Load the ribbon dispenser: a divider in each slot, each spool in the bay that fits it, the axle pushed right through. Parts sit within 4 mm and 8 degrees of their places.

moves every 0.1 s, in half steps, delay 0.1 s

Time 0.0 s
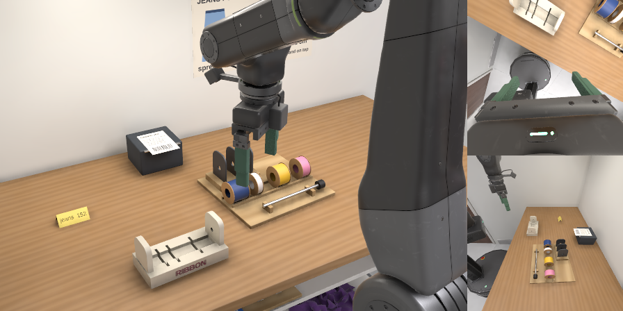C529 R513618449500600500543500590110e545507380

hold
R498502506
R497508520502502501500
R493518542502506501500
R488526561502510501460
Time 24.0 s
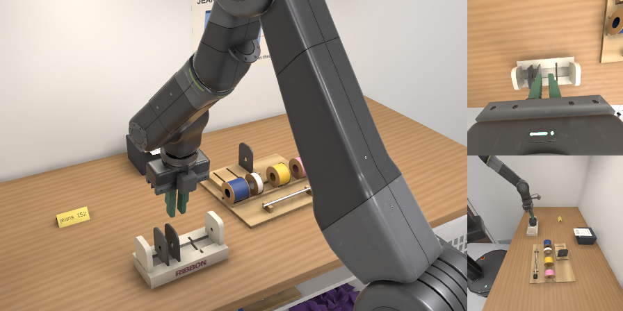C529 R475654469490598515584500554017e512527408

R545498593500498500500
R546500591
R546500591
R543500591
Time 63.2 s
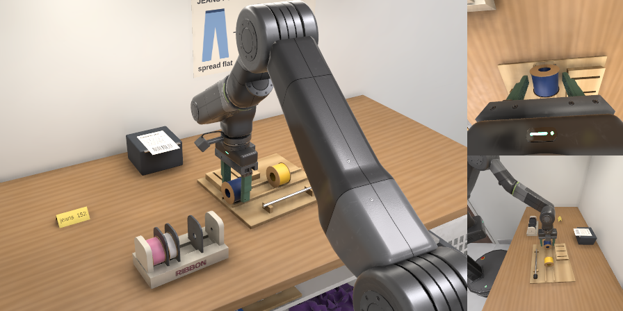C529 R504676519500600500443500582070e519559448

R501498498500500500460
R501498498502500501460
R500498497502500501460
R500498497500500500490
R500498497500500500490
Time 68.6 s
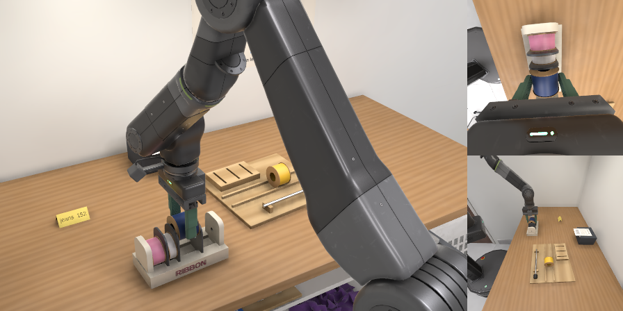C529 R478664466500600500446500584055e506534415

R501530498
R501518498
R501508498
R501502498
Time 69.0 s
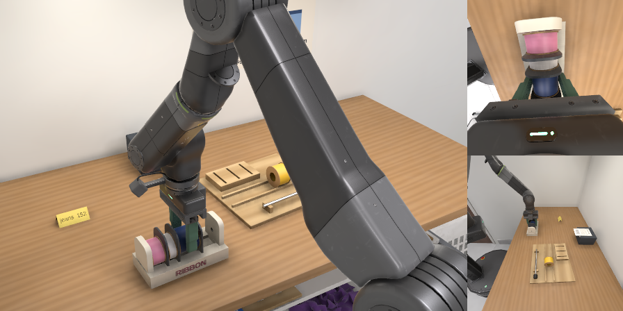C529 R478671466500600500446500584055e503538418

R501500498
hold
hold
R500498497502500501510
hold
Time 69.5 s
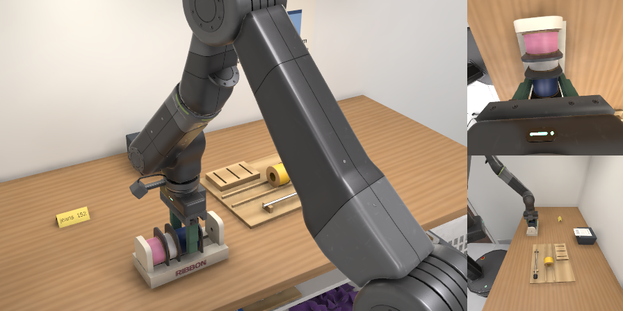C529 R478672466499600500446500584055e503538418

R501498498500500500500
hold
hold
hold
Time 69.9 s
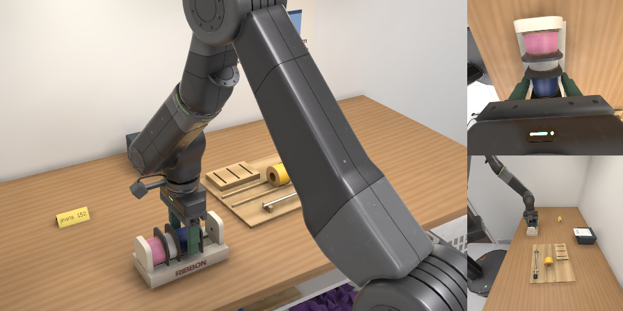C529 R478672466499600500446499584065e503538418

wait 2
R500484497
R500466497
R501442498
R506428502500500500505
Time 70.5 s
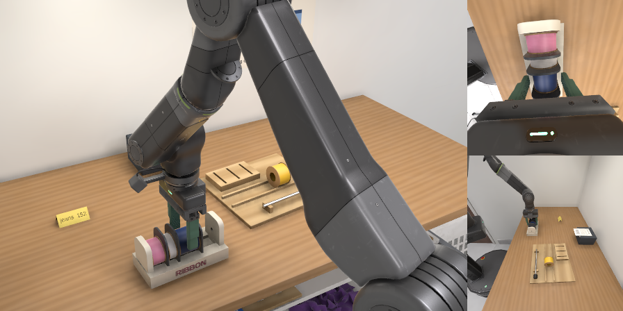C529 R478667466499600500446499584065e505536416

R523430525
R541444552
R556468571
R565490580
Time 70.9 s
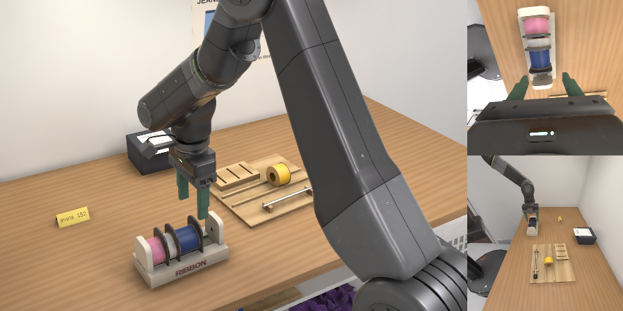C529 R484653474499600501446499584070e513530414

R567500584
R565500586501498498500
R567500584
R566500581
